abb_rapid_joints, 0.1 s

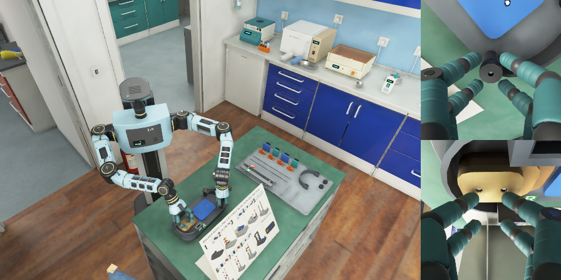R joints 81 -2 -83 60 -121 60 124, 625 122 80, 50 31 -81, -52 85 0, 24, tips 18 -20 131, 19 20 131, -19 20 131, -19 -20 131. L joints 97 50 -100 76 -84 87 -163, 554 327 83, 0 0 -100, -99 14 0, 18, tips 18 17 131, 19 -18 131, -19 -17 131, -19 17 131. Torso joints 687. Base. Camera 1374 34 1314, -71 20 -67, 28 96 -1
T_ROB_R: MoveAbsJ [80.9,-1.8,-83.0,59.8,-121.1,60.4,124.4], vmax, fine, tool0;
T_ROB_R: g_MoveTo 23.6;
T_ROB_R: Set_thumb [18.3,-20.3,131.4];
T_ROB_R: Set_index [18.6,19.5,131.3];
T_ROB_R: Set_middle [-18.6,19.8,131.2];
T_ROB_R: Set_ring [-18.6,-19.8,131.2];
T_ROB_L: MoveAbsJ [97.4,50.1,-99.7,75.6,-84.4,87.5,-163.2], vmax, fine, tool0;
T_ROB_L: g_MoveTo 18.5;
T_ROB_L: Set_thumb [18.4,17.1,131.2];
T_ROB_L: Set_index [18.6,-17.6,131.0];
T_ROB_L: Set_middle [-18.6,-17.2,131.0];
T_ROB_L: Set_ring [-18.6,17.1,131.1];
Set_torso [686.9];
Set_base [0.0,0.0,0.0];

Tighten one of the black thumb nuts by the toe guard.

T_ROB_R: MoveAbsJ [80.4,-2.0,-83.3,59.1,-121.2,60.0,124.2], vmax, fine, tool0;
T_ROB_R: g_MoveTo 30.5;
T_ROB_R: Set_thumb [18.8,-22.6,132.1];
T_ROB_R: Set_index [18.6,24.3,132.4];
T_ROB_R: Set_middle [-18.6,20.1,131.3];
T_ROB_R: Set_ring [-18.6,-20.1,131.3];
T_ROB_L: MoveAbsJ [97.4,50.0,-99.7,75.2,-84.2,87.4,-139.0], vmax, fine, tool0;
T_ROB_L: g_MoveTo 17.7;
T_ROB_L: Set_thumb [18.5,17.5,131.1];
T_ROB_L: Set_index [18.6,-17.2,130.8];
T_ROB_L: Set_middle [-18.6,-17.0,130.9];
T_ROB_L: Set_ring [-18.6,16.9,131.0];
Set_base [-0.1,0.0,0.0];
